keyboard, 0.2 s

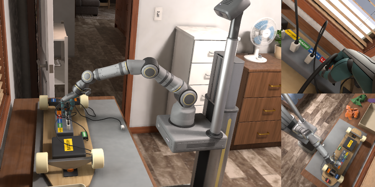R -318 763 1523, -1 99 -15, -97 -5 -24, 3, tips 16 28 104, 13 49 106, 6 38 53. Base. Camera 842, 3 38 92, 100 -8 0

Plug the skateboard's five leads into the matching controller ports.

> thumb -1 -12 4 index -2 12 4
